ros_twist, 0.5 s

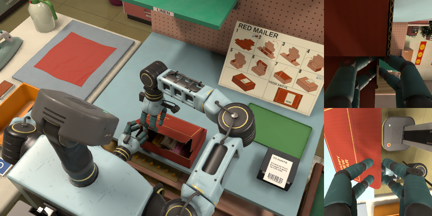R 403 23 1052, -14 0 -99, -99 2 14, 16, tips 19 -16 131, 19 16 131, -19 16 131, -19 -16 131. L 451 107 931, 100 -1 -3, 1 100 0, 0, tips 18 6 130, 19 -7 130, -19 -7 130, -19 6 130. Base. Camera -163 -336 2011, 53 30 -79, 46 -89 -3

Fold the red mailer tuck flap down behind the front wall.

right_twist: {linear: {x: -0.038, y: 0.001, z: -0.086}, angular: {x: -0.01, y: -0.58, z: 0.00}}
right_gripper: {position: 0.016}
right_thumb: {thumb_x: 0.000, thumb_y: 0.000, thumb_z: 0.000}
right_index: {index_x: 0.000, index_y: 0.000, index_z: 0.000}
right_middle: {middle_x: 0.000, middle_y: 0.000, middle_z: 0.000}
right_ring: {ring_x: 0.000, ring_y: -0.002, ring_z: 0.000}
left_twist: {linear: {x: 0.000, y: -0.001, z: 0.000}, angular: {x: 0.00, y: 0.00, z: 0.00}}
left_gripper: {position: 0.000}
left_thumb: {thumb_x: 0.000, thumb_y: 0.000, thumb_z: 0.000}
left_index: {index_x: 0.000, index_y: 0.000, index_z: 0.000}
left_middle: {middle_x: 0.000, middle_y: 0.000, middle_z: 0.000}
left_ring: {ring_x: 0.000, ring_y: 0.000, ring_z: 0.000}
cmd_vel: {linear: {x: 0.000, y: 0.000}, angular: {z: 0.000}}
